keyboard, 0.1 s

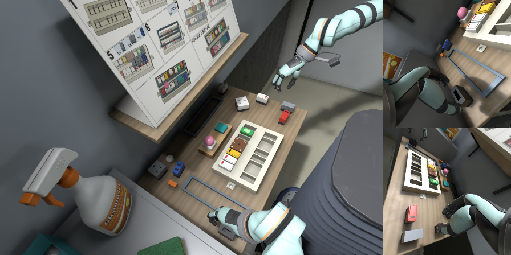R 261 548 567, 0 100 0, -98 0 -19, 22, tips 13 22 104, 18 57 106, 3 57 106. L 12 608 123, -10 98 -14, 83 0 -56, 54, tips 13 -6 104, 18 -73 105, 3 -73 105. Base. Camera 671, -11 79 61, 99 14 0

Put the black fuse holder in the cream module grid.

L> a1 f4 s1 q1
